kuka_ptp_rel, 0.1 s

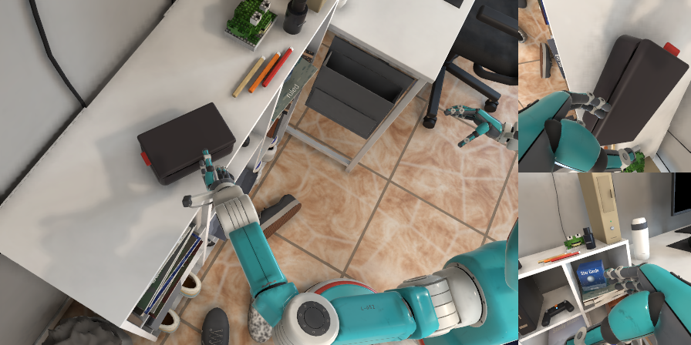R joints 26 54 -14 118 -92 41 -132, 372 -102 69, 3 92 -38, 100 0 8, 63, tips 10 -8 81, 14 69 82, 3 70 83, -8 70 80, -19 69 68. L joints 13 103 -19 87 -69 25 -8, 405 434 90, 100 6 1, -1 1 100, 42, tips 10 -5 82, 16 -57 83, 4 -57 82, -6 -26 43, -14 -25 39. Torso joints 294. Camera 72 533 917, 32 -21 -92, -26 -96 13

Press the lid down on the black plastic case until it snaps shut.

R: PTP_REL {A1 0.04, A2 -0.03, A3 -0.03, A4 -0.05, A5 0.00, A6 0.02, A7 -0.02}
L: PTP_REL {A1 -2.72, A2 -0.40, A3 4.79, A4 -1.33, A5 -0.73, A6 1.62, A7 0.43}
L: GRIP(50.8)
L: SET_thumb({thumb_x 0.0, thumb_y 2.4, thumb_z 0.0})
L: SET_index({index_x 0.0, index_y -3.5, index_z 0.1})
L: SET_middle({middle_x 0.0, middle_y -3.4, middle_z 0.1})
